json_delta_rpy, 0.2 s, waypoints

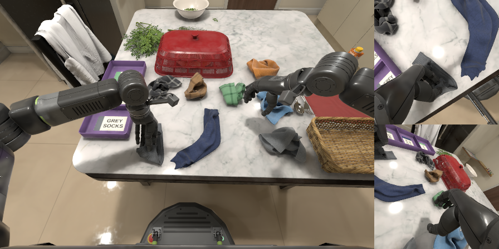R 464 -232 132, 0 0 -100, 82 57 0, 57, tips 15 11 124, 21 82 125, 4 83 125, -13 83 122, -27 85 109. L 351 127 49, -70 6 -71, -71 6 71, 0, tips 17 -41 124, 22 -58 126, 4 -55 125, -13 -50 121, -28 -52 109. Base. Head 0 52. Camera 107 -1 560, 55 0 -84, 0 -100 0

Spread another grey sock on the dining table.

{"right": {"position": {"x": 0.4, "y": -0.2, "z": -0.4}, "grip": 0.58, "thumb": {"thumb_x": 0.0, "thumb_y": 0.1, "thumb_z": 0.0}, "index": {"index_x": 0.0, "index_y": 0.2, "index_z": 0.0}, "middle": {"middle_x": 0.0, "middle_y": 0.2, "middle_z": 0.0}, "ring": {"ring_x": 0.0, "ring_y": 0.2, "ring_z": 0.0}, "little": {"little_x": -0.4, "little_y": -0.3, "little_z": 0.0}}, "left": {"position": {"x": 9.1, "y": -2.7, "z": 1.2}, "rotation": {"roll": 0.1, "pitch": 3.7, "yaw": 1.3}, "thumb": {"thumb_x": 2.8, "thumb_y": -29.4, "thumb_z": -15.4}, "index": {"index_x": -2.4, "index_y": 19.1, "index_z": -7.6}, "middle": {"middle_x": 0.4, "middle_y": 8.7, "middle_z": -4.2}, "ring": {"ring_x": 0.0, "ring_y": 0.1, "ring_z": 0.0}, "little": {"little_x": 0.1, "little_y": 0.0, "little_z": 0.0}}, "base": {"forward": -0.2, "left": 0.2, "turn_left": 0.0}, "head": {"pan": -0.1, "tilt": -0.1}}
